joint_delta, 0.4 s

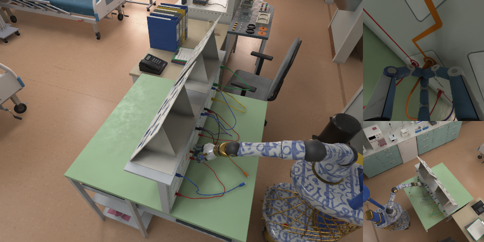R joints -46 53 -41 78 25 12 75, 768 199 126, 77 -5 -63, 25 -90 36, 0, tips 0 -8 133, 5 3 130, -7 7 135. Torso joints 468. Base. Camera 577 869 1185, 25 -61 -75, -93 -37 0

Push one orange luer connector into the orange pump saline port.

R503503501495501500500501t500513490i489494490m517487483 B500500500
